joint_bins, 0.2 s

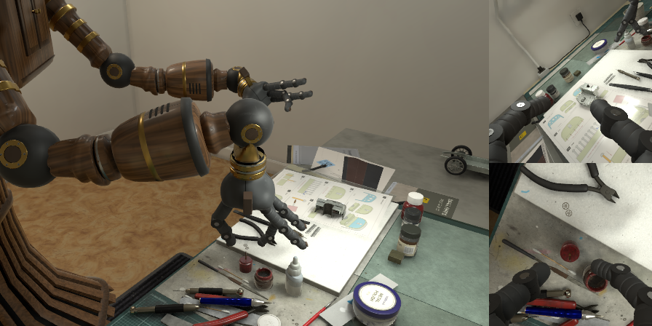R joints 23 30 79 35 -103 7, 557 -427 795, 3 11 -99, 98 -19 0, 39, tips 0 -29 145, 23 103 129, 0 27 146, -23 99 132. L joints 36 -10 54 71 -68 -32, 703 -78 912, 28 -95 -16, -80 -14 -59, 38, tips 0 29 145, 23 -100 131, 0 -27 146, -23 -100 131. Torso joints 729. Camera 431 -1038 1239, 17 89 -42, 98 -19 2

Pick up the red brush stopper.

127 125 121 125 135 125 78 128 128 128 128 128 128 128 128 128 128 128 128 128 128 128 128 128 128 77 128 128 128 128 128 128 128 128 128 128 128 128 128
